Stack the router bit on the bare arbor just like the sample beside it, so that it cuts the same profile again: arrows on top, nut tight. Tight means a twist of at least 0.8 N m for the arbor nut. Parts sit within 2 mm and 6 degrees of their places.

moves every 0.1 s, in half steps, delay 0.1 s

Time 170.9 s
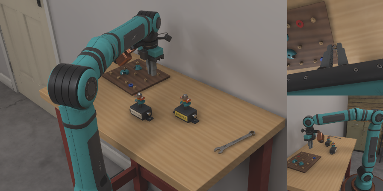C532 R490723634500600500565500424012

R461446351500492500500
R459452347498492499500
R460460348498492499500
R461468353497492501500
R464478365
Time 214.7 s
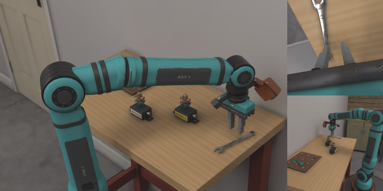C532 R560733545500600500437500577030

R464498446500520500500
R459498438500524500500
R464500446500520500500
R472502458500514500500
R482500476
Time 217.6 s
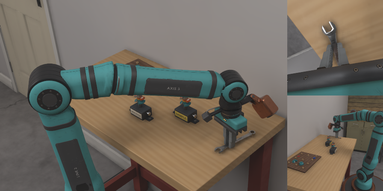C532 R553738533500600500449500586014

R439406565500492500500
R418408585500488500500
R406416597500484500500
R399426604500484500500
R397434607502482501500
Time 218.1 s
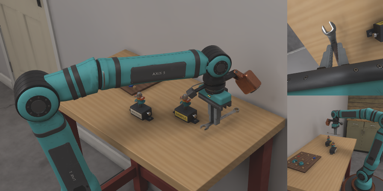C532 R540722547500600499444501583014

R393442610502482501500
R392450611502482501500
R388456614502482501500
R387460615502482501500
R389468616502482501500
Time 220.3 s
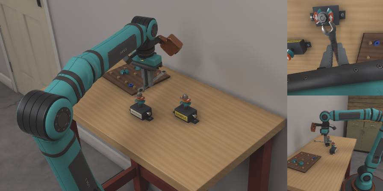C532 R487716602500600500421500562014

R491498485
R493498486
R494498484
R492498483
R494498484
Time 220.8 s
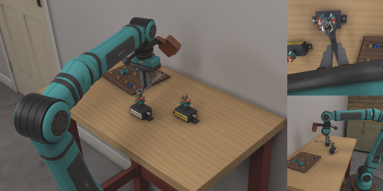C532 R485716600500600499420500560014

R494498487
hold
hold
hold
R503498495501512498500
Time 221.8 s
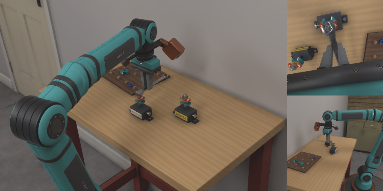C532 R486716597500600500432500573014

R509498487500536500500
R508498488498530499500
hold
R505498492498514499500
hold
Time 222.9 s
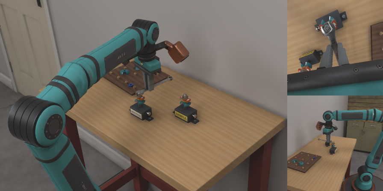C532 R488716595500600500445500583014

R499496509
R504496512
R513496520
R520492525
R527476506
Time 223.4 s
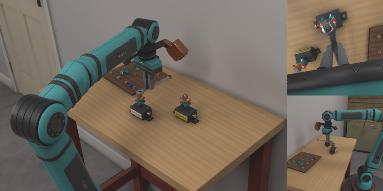C532 R488716597499600500438500578014

R539462480
R561460439501502498500
R586468408501504498500
R604484384499508497500
R615498374498508499500
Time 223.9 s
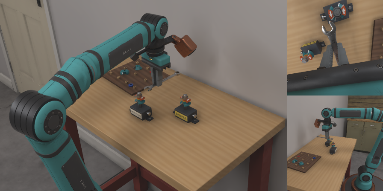C532 R497711593499600501438499579014

R615510370498510499500
R615520370498510499500
R615528370498510496500
R615534370498508496500
R614542371497508498500
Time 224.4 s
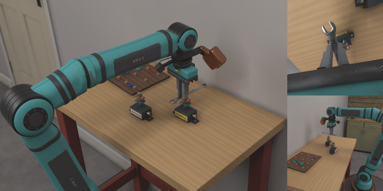C532 R520713569499600501443499582014

R613550373498508499500
R611560376498510499500
R606570380498510499500
R594584392498508499500
R579592408498506499500
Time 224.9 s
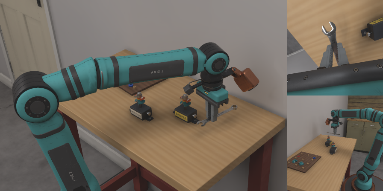C532 R542723545499600501448499586014

R553588437
R530574465498502499520
R513548484
hold
R499510497
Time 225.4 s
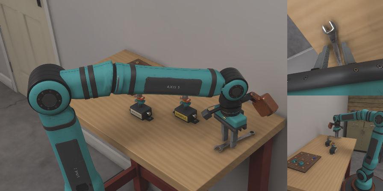C532 R553738533499600500451499587034

hold
hold
hold
R496472500
R493444500500500500540
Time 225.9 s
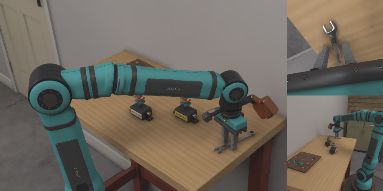C532 R553740533500600500451500587034

R487406499500500500540
R479382496500500500540
R474364495500500500523
R470358495
R472362496
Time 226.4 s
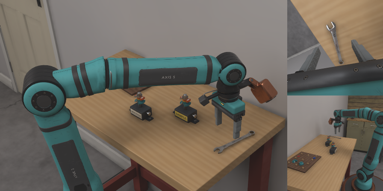C532 R550720532500600500451500587080

R473372497500500500500
R479394496
R482420495
R488450497
hold
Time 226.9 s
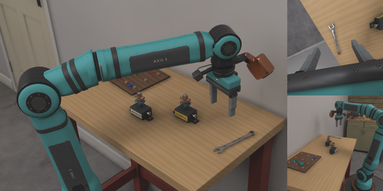C532 R546699532500600500451500587080

hold
hold
hold
hold
hold
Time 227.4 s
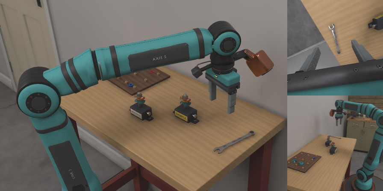C532 R545697532500600500451500587080

hold
hold
hold
hold
hold
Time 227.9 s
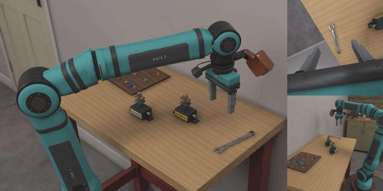C532 R545697532500600500451500587080

done
